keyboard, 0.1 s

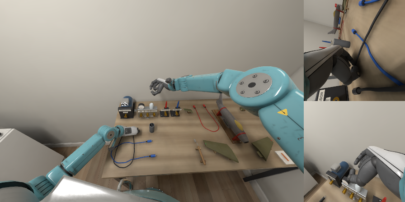R -9 390 486, -74 67 -12, -20 -6 98, 8, tips 18 31 106, 18 64 107, 6 43 74. L -128 641 356, -4 86 50, -98 5 -16, 0, tips 18 -36 106, 19 -54 107, 6 -43 73. Base. Head 12 44. Camera 640, 0 70 72, 100 0 0

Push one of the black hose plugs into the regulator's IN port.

R> x1 L> middle 0 0 -2
